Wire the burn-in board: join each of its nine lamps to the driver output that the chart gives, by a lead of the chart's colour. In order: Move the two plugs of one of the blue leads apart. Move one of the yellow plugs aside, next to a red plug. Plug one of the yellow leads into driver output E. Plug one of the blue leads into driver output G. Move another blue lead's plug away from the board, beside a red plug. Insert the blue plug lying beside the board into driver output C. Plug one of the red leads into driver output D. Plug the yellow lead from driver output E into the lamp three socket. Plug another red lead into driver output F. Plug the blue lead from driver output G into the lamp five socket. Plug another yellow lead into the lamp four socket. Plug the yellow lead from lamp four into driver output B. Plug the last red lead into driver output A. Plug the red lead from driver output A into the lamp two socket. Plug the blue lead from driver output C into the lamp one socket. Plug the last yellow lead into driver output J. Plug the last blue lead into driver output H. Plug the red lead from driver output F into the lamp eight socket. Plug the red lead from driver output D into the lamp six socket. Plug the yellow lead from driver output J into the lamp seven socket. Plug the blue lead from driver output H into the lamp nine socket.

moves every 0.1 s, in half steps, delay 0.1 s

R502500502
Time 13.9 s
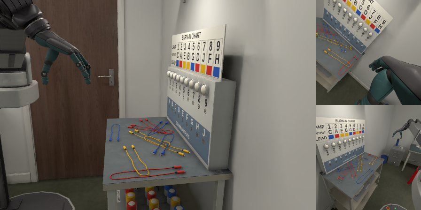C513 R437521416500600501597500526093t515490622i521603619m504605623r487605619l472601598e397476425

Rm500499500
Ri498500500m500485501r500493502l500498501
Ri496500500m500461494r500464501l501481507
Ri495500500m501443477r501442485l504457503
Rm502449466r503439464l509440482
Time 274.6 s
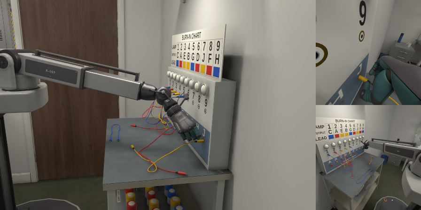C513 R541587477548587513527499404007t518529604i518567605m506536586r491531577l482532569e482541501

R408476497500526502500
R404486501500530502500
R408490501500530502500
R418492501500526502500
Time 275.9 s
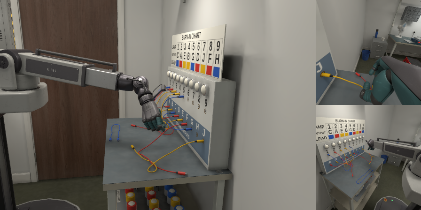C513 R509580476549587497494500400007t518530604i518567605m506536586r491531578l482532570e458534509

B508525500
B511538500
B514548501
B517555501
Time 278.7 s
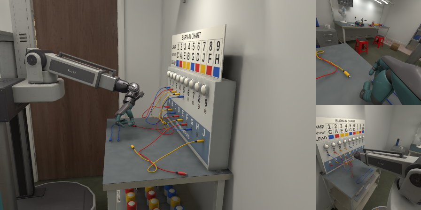C513 R460599534528589464420501440007t518530604i518567605m506536586r491531578l482532570e444547573

R454558503502526504500
R476554501502516504500
R490544500
R498524500
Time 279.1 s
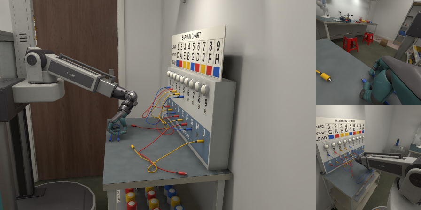C513 R451610534520590461411500454007t518530604i518567605m506536586r491531578l482532570e441556572

hold
hold
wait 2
R502508502
R500518502
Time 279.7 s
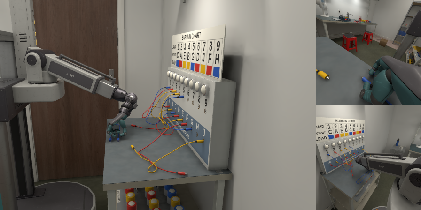C513 R451612534520590461411500454007t518530604i518567605m506536586r491531578l482532570e441559571

R500526502500500498500i500499500
R502528500t500503499i501496499m500499499r500500498l501500499
R502522500t500502500i501497500m500500501r500500499l501500501
R502518500t500503499i500497499m500500501l501500500
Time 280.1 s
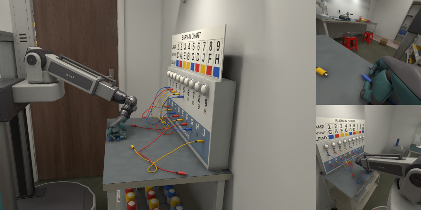C513 R451616535520590461411500454005t518531604i518565605m506536586r491531578l482532570e441562572

Rt500507497i501493497m500499497r500499497l501500498
R504512498t501512495i502489494m501498496r500499496l501499496
Rt501512495i502489494m501498496r500499496l502499496
Rt500497501i499504502m501502502r500501502l500501502
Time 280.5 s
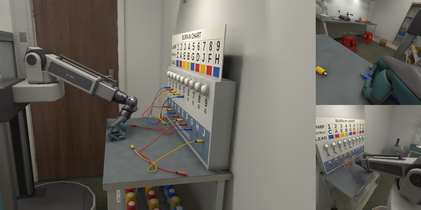C513 R451616535518590461411498454000t518537602i519558602m506533583r492531575l482531567e442562572

R502508498t500495502i499506504m500502504l500501502
R502510498i499507504
Ri499503502m500503504l500501502
Rt499500500i499500500m500504504l500500503
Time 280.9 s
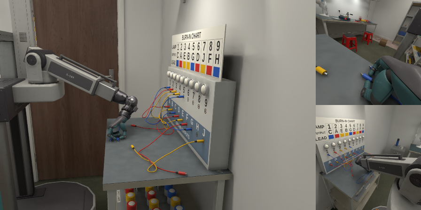C513 R451616535519590461411499454001t518532604i518564605m506533584r492532578l482532568e442562572

Rt500501500i500499499l500500502
Ri500498499m500504504
Rm500505505
Ri500499500
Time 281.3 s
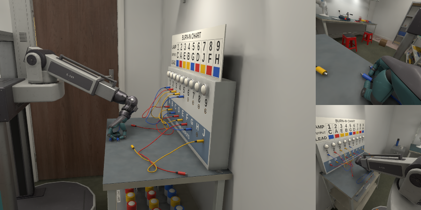C513 R451616535519590461411499454001t518533604i518563605m506536586r492532578l482532570e442562572

R502510498500500496500
Rt500501500i500498500m501501500
Rt500504500i501495499m500499499
Rt500504500m500499498
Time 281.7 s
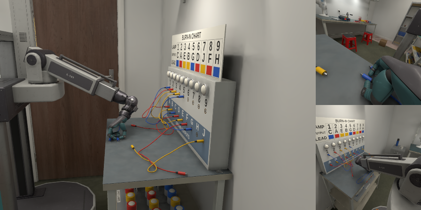C513 R450616535518590461411498454001t518534604i518562605m506538588r492532578l482532570e442562572

Rt500504500i501495499m500499499
Rt500500499i500498499
Rt500503497i500495497m501499497r500499497l501500498
Rt501507495i502492495m501498496r500499496l501499496
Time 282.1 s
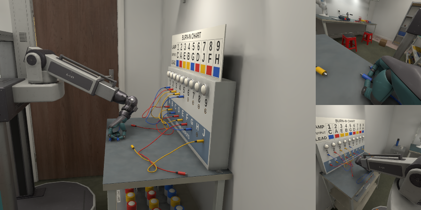C513 R450616535519590461411499454000t518535605i519558604m506536587r492532578l482532570e442562572

R502512498t501509495i502492495m501498496r500499496l502499496
Rt501507497i501494497m501498496r500499496l501499496
Rt501508496i501493496m501498496r500499496l501499496
Rm500499496r500499496l501499496
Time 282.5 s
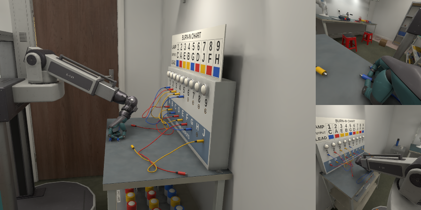C513 R450616535519590461411499454000t518537604i520556603m507533581r492530574l483531565e442563572

Rt501508496m500499496r500499496l501500496
Rm500499496r500499496l501500497
R502500500500500500500
R502496498t500510494i500491495m500500497r500499496l500500498
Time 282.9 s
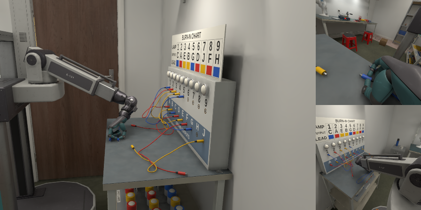C513 R450616535520590461411500454000t518537604i521557602m507531576r492529569l484530560e441563572

R502492498m500500497r500499496
R502484498500500498500t501509495i499492496r500500496l500501498
R502474500t501506496i498495497m500500498r500500496
R502478500t501504497i499496498m500501498
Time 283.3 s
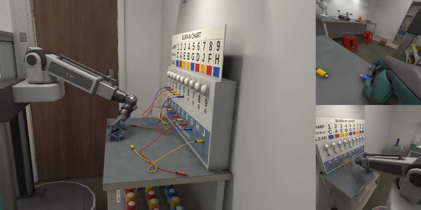C513 R451614535520590461411500455000t517537604i519556603m507531573r492529566l483531557e441561572

R502488500
Rm500501498
Ri501495497
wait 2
R510482496500496500500t500505497i501494497m500500501
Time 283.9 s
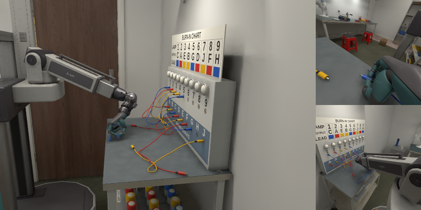C513 R451611535520590461411500455000t518537604i519557603m507532570r492529564l483531557e441558572

R520464487500490500500t501508495i502492495
R539462475498478500500
R561468464496468498500t501510494i502490494
R581474454494460496500t501512493i501489493
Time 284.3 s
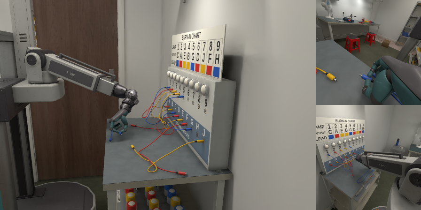C513 R455606532523590463415500448000t518537604i521556603m507532571r492529564l483531557e442553570

R590476445494454496500t501514491i502487491m500500499
R596480441496452496500t501516490i503486490
R596482443496450494500t502518488i504484488
R598482443496450494500t503519486i504483486
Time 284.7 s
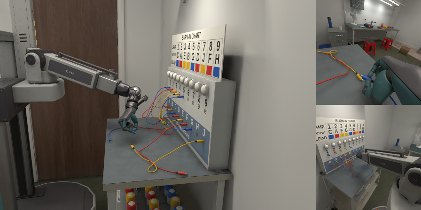C513 R473600521535588470435500424000t517537605i519556603m507532570r492529564l483531556e448550564

R598482443496450494500
R598486443498450494500
R598486443498450494500t502519486
R600486445498450492500
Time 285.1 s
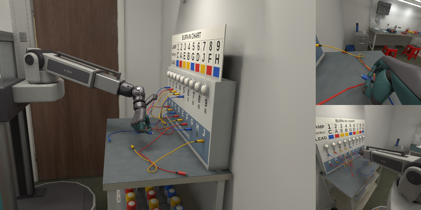C513 R494597510547587483466500406000t517537605i519556603m507532570r492529564l483531556e454548551

R601488447498450492500
R601490449500452492500
R601490453500456492500
R595492463500464492500
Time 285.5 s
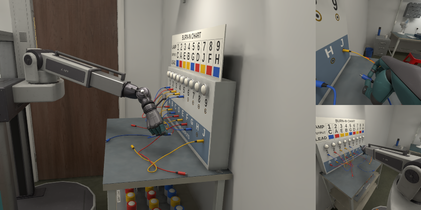C513 R516595499553585501501501400000t517537605i519556603m507532570r492529564l483531556e463548535

R583496478500474494500
R566498492500484496500
R550498501
R528500503
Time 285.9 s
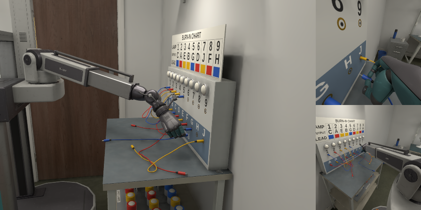C513 R533593494554583512521500402000t517537605i519556603m507532570r492529564l483531556e475548524

Rt501515490i503486490r500500498
R502500502t500511493i502490493m500500499l500500499
Rt500509494i502491494
Rl501500500
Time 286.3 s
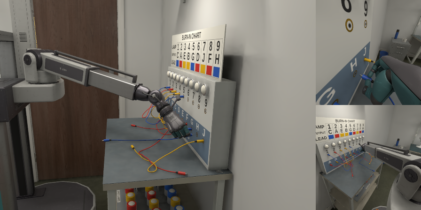C513 R537593494555583512521500402000t517537605i520556603m507532570r492528564l483531556e478548524

Rl501500501
hold
hold
hold
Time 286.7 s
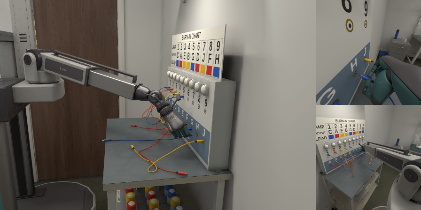C513 R537593495555583512521500402000t517537605i519556603m507532569r492528563l483531556e478548524

R506500502498498508500
R512498504496498516500
R516496504495500520500
R514496504495500520500
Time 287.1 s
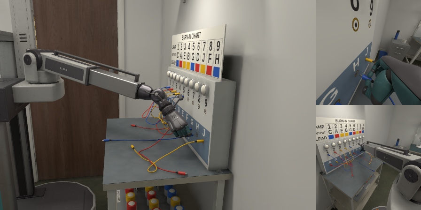C513 R538593495549587511522500402000t517537605i519556603m507532569r492528563l483531556e481547524

R510498502496500514500
R508500502
R508500502
R506500502
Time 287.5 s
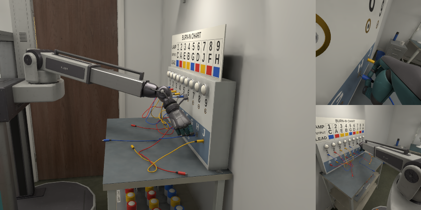C513 R540593495541591509522500402000t517537605i519556603m507532569r492528563l483531556e486544525

R506500502
R506500504
R506500504t501511493i502489493m500500501
Rt501513492i503487491
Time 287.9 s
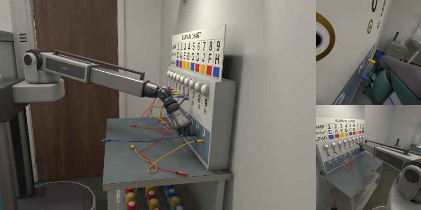C513 R540593495542590509522500402000t516537604i519556603m507532569r492528563l483531556e487544525

R504500502t502515490i503486490
Rt502517489i503484488
Rt503520486i504481485
R506498502t504521484i505480483
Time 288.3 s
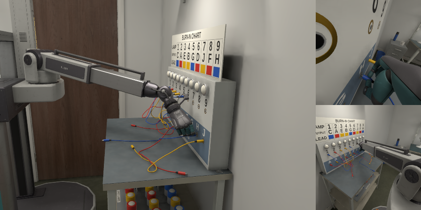C513 R541593495542590509522500402000t515537605i519556603m507532570r492528563l483531556e488544526

R508498504
R510498506t504522484
R512500506
R514500506
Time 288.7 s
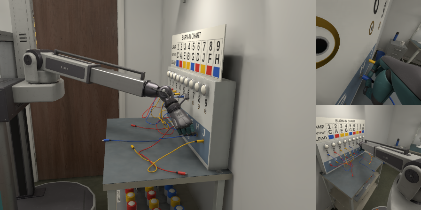C513 R541593495541591509522500402000t515537605i519556603m507532570r492528563l483531556e488544526

R514500508
R516502508
R516502508
hold
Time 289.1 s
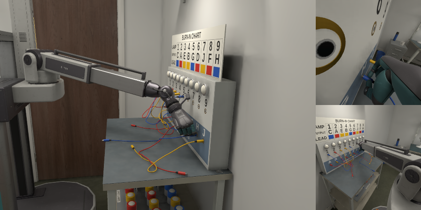C513 R542593495541591509521500402000t513538605i519556603m507532570r492528563l483531556e489544526

hold
hold
hold
hold
